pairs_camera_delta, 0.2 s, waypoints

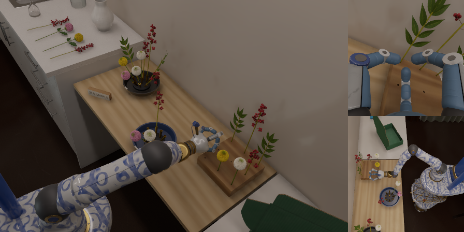R 196 82 1305, 81 -30 50, 56 64 -52, 22, tips 0 -19 133, 17 9 132, -17 9 133. Base. Camera 1911, 6 -70 -72

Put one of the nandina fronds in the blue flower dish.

position x=+29 y=+1 z=+19 rotation rx=-2.5 ry=+6.5 rz=+6.0 grip=+1 thumb thumb_x=+0 thumb_y=+0 thumb_z=+0 index index_x=+0 index_y=+1 index_z=+0 middle middle_x=+0 middle_y=+0 middle_z=+0 | base forward=+0 left=+0 turn_left=+0.0
